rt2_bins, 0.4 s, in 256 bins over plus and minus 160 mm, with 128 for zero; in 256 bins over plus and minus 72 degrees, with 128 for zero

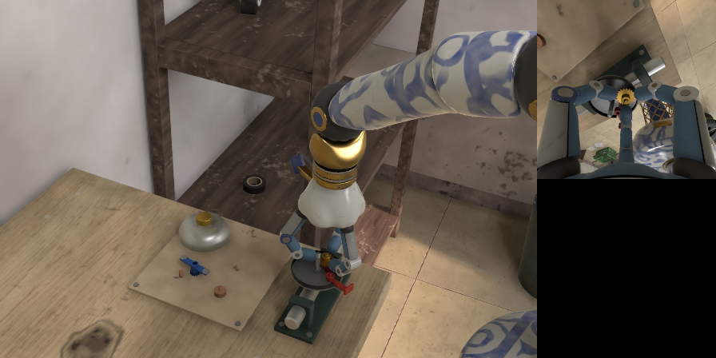R 444 93 69, 0 0 -100, -76 -65 0, 26, tips 0 -22 133, 18 10 133, -18 10 133. Camera 16 754 784, 51 -62 -59, -76 -65 3

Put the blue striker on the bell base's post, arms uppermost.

0 128 128 128 128 128 128 199 128 128 128 129 129 128 128 128 128
